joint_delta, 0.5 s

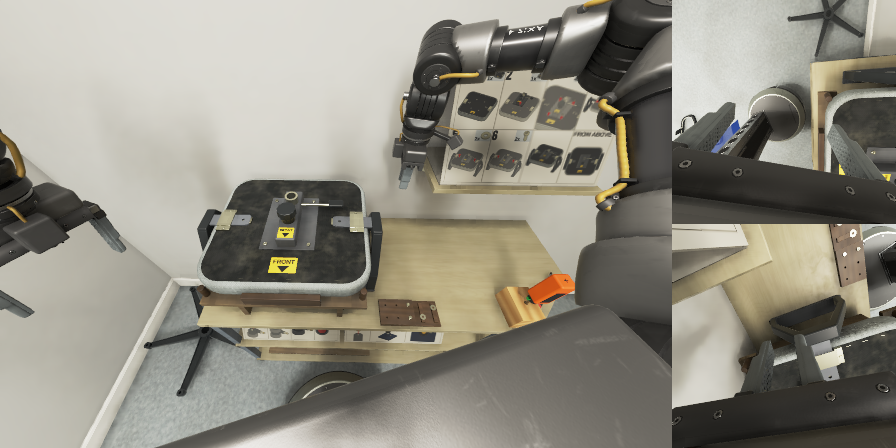R joints 121 36 -124 97 -73 22 81, 545 -322 361, 0 0 -100, -92 40 0, 26. L joints 146 37 -129 130 -72 38 -135, 379 315 452, -11 12 -99, 81 -56 -16, 110. Torso joints 811. Base. Head -15 50. Camera 125 -19 752, 62 -17 -77, -26 -97 0

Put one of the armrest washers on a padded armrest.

R481616452739559358231500 L500499500499500501500500 B500500500
